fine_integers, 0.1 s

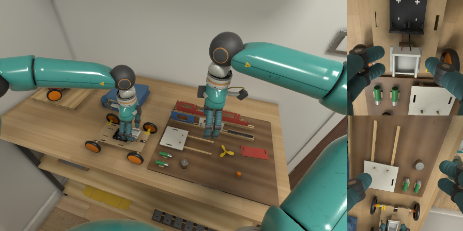R 450 -199 212, 1 1 -100, -100 0 -1, 80, tips 0 -49 145, 12 48 147, -12 48 147. L 504 56 92, 0 0 -100, 97 -25 0, 47, tips 0 33 145, 12 -32 146, -12 -32 146. Base. Camera 63 -92 621, 71 0 -71, 3 -100 3
44974,-19925,21177,-22166,22144,4,7956,0,-4897,14537,1152,4763,14650,-1151,4775,14655,50416,5629,9172,24842,19206,-53,4743,0,3268,14495,1151,-3185,14630,-1151,-3184,14644,0,0,0

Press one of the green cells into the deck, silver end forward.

44842,-19218,20426,-22020,22288,2,7593,0,-4507,14536,1151,4430,14650,-1151,4443,14655,50455,5876,9973,24842,19206,-55,4753,0,3280,14491,1152,-3147,14623,-1151,-3166,14638,-4,-9,-1
